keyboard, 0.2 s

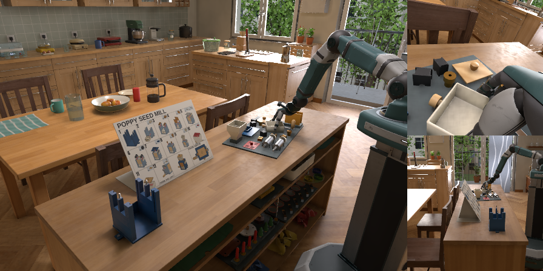R 415 630 1540, -41 91 4, 9 0 100, 67, tips 15 -9 124, 15 102 125, 7 44 74. Base. Camera 1474, 0 42 91, 100 -1 0

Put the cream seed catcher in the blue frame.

> x6 thumb 0 5 0 index 0 -7 0
